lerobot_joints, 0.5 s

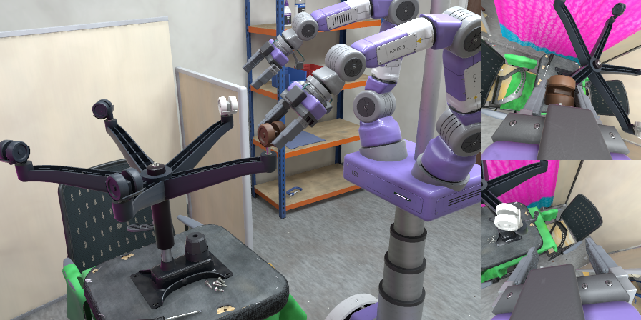R joints -107 33 -124 117 -8 29 -6, 432 -312 583, 63 -40 -66, -21 -91 36, 94. L joints -19 22 -11 87 -8 27 16, 626 124 542, 71 -23 -66, 1 -94 34, 55. Torso joints 366. Camera 1117 932 860, -42 -83 -37, -88 47 -4
{"right_j1.pos": -106.6, "right_j2.pos": 33.3, "right_j3.pos": -123.7, "right_j4.pos": 116.8, "right_j5.pos": -8.1, "right_j6.pos": 28.8, "right_j7.pos": -6.4, "right_grip.pos": 100, "left_j1.pos": -18.5, "left_j2.pos": 21.8, "left_j3.pos": -10.9, "left_j4.pos": 87.0, "left_j5.pos": -8.2, "left_j6.pos": 27.1, "left_j7.pos": 16.4, "left_grip.pos": 58, "t1.pos": 366.3}

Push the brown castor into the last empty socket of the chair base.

{"right_j1.pos": -106.6, "right_j2.pos": 33.3, "right_j3.pos": -123.6, "right_j4.pos": 116.8, "right_j5.pos": -8.1, "right_j6.pos": 28.8, "right_j7.pos": -6.4, "right_grip.pos": 100, "left_j1.pos": -18.0, "left_j2.pos": 22.0, "left_j3.pos": -10.8, "left_j4.pos": 88.4, "left_j5.pos": -8.1, "left_j6.pos": 25.4, "left_j7.pos": 16.1, "left_grip.pos": 48, "t1.pos": 366.3}
